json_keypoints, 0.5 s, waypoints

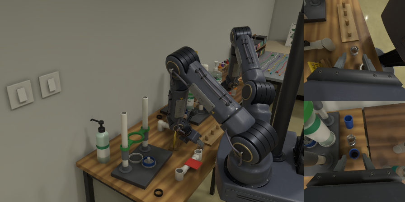R 324 -614 48, 56 -14 -82, -25 -97 0, 50. L 294 -125 66, -33 -59 -74, -87 49 0, 50. Base. Camera 106 974 791, 32 -84 -43, -93 -36 1
{"right": {"points": [256.8, -596.8, 145.8, 332.6, -580.0, 47.9, 315.1, -647.5, 47.6]}, "left": {"points": [333.9, -54.3, 154.8, 263.9, -107.5, 65.9, 325.1, -141.8, 66.0]}, "base": [0.0, 0.0, 0.000]}

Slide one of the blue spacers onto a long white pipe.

{"right": {"points": [272.7, -599.6, 124.1, 344.4, -597.8, 25.8, 333.9, -637.1, 25.8]}, "left": {"points": [333.9, -54.3, 154.6, 263.9, -107.6, 65.8, 325.1, -141.9, 65.9]}, "base": [0.0, 0.1, 0.000]}
